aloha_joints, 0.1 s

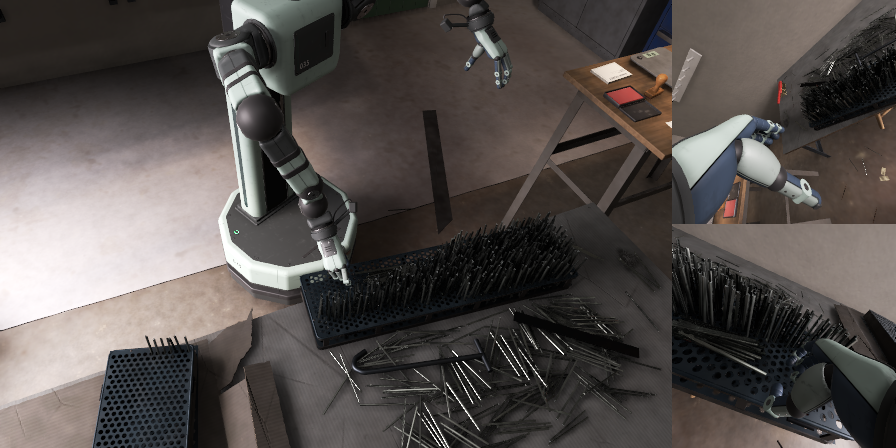R joints 106 31 18 107 14 44 22, 518 -267 70, 28 31 -91, 74 -67 -1, 17, tips 14 23 91, 13 68 92, 6 37 62, -8 34 56. L joints 152 41 48 113 60 -8 -23, 504 221 409, 0 0 -100, -100 0 0, 81, tips 13 10 103, 18 -89 104, 3 -89 105, -11 -90 102. Torso joints 623. Base. Camera 987 -880 1161, -42 49 -76, 73 68 4
[2.654, 0.713, 0.829, 1.976, 1.041, -0.133, -0.395, 1.00, 0.013, 0.010, 0.103, 0.018, -0.089, 0.104, 0.003, -0.089, 0.105, -0.011, -0.090, 0.102, 1.846, 0.537, 0.309, 1.873, 0.249, 0.774, 0.382, 0.21, 0.014, 0.023, 0.091, 0.013, 0.068, 0.092, 0.006, 0.037, 0.062, -0.008, 0.034, 0.056, 0.623, 0.000, 0.000, 0.000]

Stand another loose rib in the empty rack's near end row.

[2.654, 0.713, 0.829, 1.976, 1.041, -0.133, -0.395, 1.00, 0.013, 0.010, 0.103, 0.018, -0.089, 0.104, 0.003, -0.089, 0.105, -0.011, -0.090, 0.102, 1.847, 0.537, 0.309, 1.873, 0.250, 0.774, 0.383, 0.10, 0.014, 0.026, 0.091, 0.014, 0.058, 0.092, 0.006, 0.037, 0.062, -0.008, 0.034, 0.056, 0.623, 0.000, 0.000, 0.000]
